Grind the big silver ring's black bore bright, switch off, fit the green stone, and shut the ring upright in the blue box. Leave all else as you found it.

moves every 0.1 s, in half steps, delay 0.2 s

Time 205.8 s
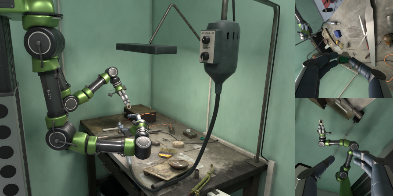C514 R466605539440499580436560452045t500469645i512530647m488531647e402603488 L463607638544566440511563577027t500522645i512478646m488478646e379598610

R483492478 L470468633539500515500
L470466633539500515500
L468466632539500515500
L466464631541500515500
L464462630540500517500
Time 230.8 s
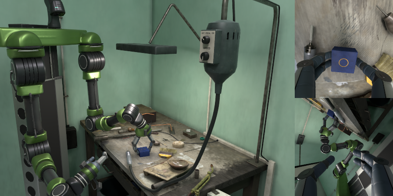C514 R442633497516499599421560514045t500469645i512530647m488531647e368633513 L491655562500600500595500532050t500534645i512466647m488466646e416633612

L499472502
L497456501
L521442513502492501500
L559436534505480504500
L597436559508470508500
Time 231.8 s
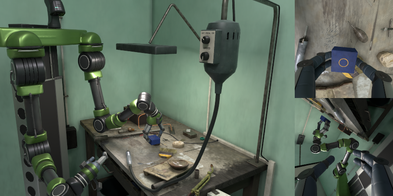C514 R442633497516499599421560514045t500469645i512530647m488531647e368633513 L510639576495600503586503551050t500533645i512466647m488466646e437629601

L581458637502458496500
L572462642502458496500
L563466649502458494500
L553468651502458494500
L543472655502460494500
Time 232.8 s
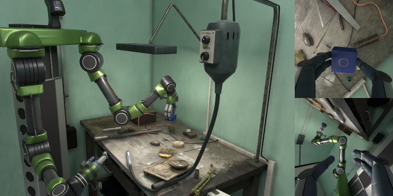C514 R442633497516499599421560514045t500469645i512530647m488531647e368633513 L535626632498600502544499590050t500533645i512466647m488466646e460621616

L494490663503462493500
L486490661503462493500
L477494662503462493500
L470496661505462493500
L465500659505464493500
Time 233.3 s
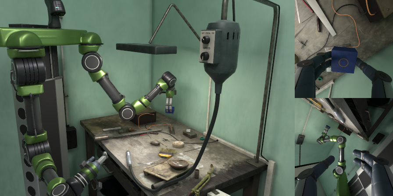C514 R442633497516499599421560513045t500469645i512530647m488531647e368633513 L535624665502600503519497598050t500533645i512466647m488466646e463618628

L457502658504464495500
L451504655504464495500
L446508653502464494500
L440512651502464496500
L436518649501464498500
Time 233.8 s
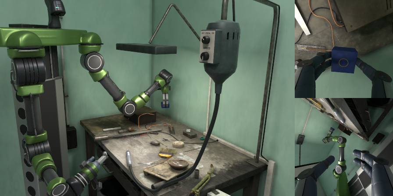C514 R442633498516499599421560513045t500469645i512530647m488531647e368633513 L528624697504600506494494600050t500533645i512466647m488466646e462615642

L432524645500464500500
L428530643498466499500
L428540639495466502500
L430554633489464506500
L441552608488470508500
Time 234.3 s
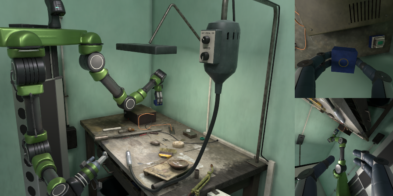C514 R442633498516499599421560513045t500469645i512530647m488531647e368633513 L516629726504600506470496595050t500533645i512466647m488466646e460610656

L460536568
hold
hold
hold
L498498499
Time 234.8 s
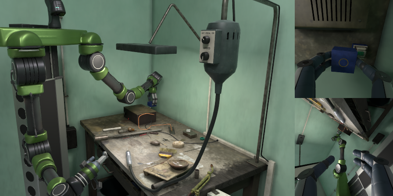C514 R442633498516499599421560513045t500469645i512530647m488531647e368633513 L507637743500600500455500590050t500533645i512466647m488466646e459604665

L497500503
L487504521503500499500
L475510539505500498500
L465514552508500497500
L463518556509500495500
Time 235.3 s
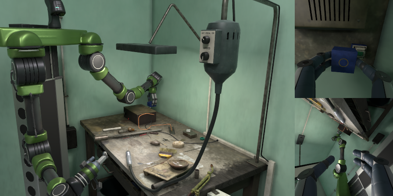C514 R442633498516499599421560513045t500469645i512530647m488531647e368633513 L506638744500600501455499589050t500533645i512466647m488466646e459604666

L468522545509500495500
L476528531511500494500
L483532514515500496500
L488532502518500494500
L493530497515500496500
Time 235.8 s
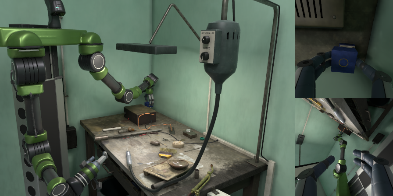C514 R442633498516499599421560513045t500469645i512530647m488531647e368633513 L500642754503600507455495589050t500533645i512466647m488466646e455605667

L497524497
L498516499
L499510502
L501504507
L503500514497500501500
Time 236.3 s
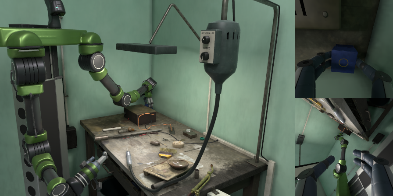C514 R442633498516499599421560513045t500469645i512530647m488531647e368633513 L499648754505599514455490589050t500533645i512466647m488466646e453609663

L504502517488500503500
L503506514480500507500
L502510510475500507500
L500514504478500506500
L499510502485500504500
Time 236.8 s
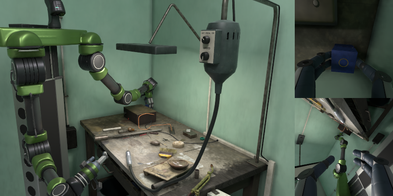C514 R442633498516499599421560513045t500469645i512530647m488531647e368633513 L500649756502600507455495589050t500533645i512466647m488466646e456603669

hold
hold
L496500498
hold
hold
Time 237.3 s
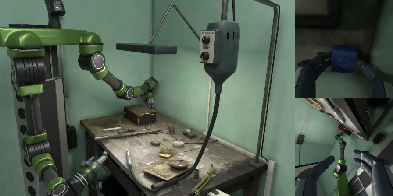C514 R442633498516499599421560513045t500469645i512530647m488531647e368633513 L500651757500600499455501590050t500534645i512466647m488466646e457599672

Lt500494499i500506499m500506499
Lt500501500i500501500m500501500
Lt500501500i500498500m500498500
Lt500502500i500497500m500497500
Lt500503500i500496500m500496500
Lt500508500i500492500m500492500
Lt500509500i500491500m500492500
hold
Li500497500
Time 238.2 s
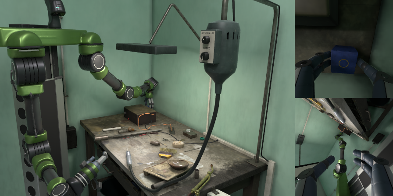C514 R442633498516499599421560513045t500469645i512530647m488531647e368633513 L500651757500600499455501589064t500541645i512460647m488460647e457599672

Lt500502501
L498494499m500499500
L498486499
L498464499
L498436499
L496414490
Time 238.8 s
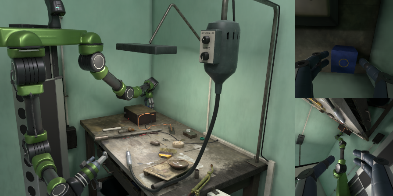C514 R442633498516499599421560513045t500469645i512530647m488531647e368633513 L500650757500600499455501589074t500547646i512455647m488455646e457599672

L493410471
L488416447
L485426428
L483432417
L482436410
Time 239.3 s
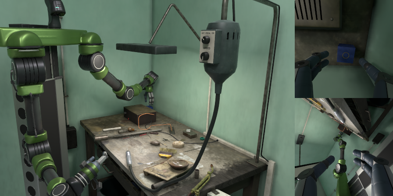C514 R442633498516499599421560513045t500469645i512530647m488531647e368633513 L500635752500600499455501589074t500547646i512455647m488455646e457602669

L484448421
L488466447
hold
hold
hold
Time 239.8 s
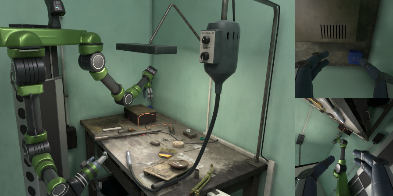C514 R442633497516499599421560513045t500469645i512530647m488531647e368633513 L497624738500600500455500590074t500547646i512455647m488455646e455608663

hold
hold
hold
hold
hold
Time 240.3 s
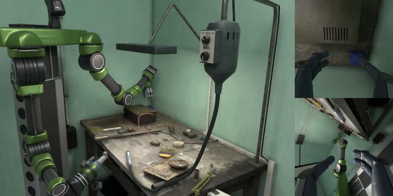C514 R442633498516499599421560513045t500469645i512530647m488531647e368633513 L497624737500600499455501589074t500547646i512455647m488455646e455607663

hold
hold
hold
hold
hold
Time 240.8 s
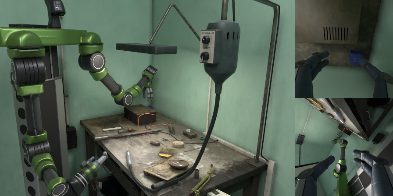C514 R442633498516499599421560513045t500469645i512530647m488531647e368633513 L497624737500600499455501589074t500547646i512455647m488455646e456607663

done
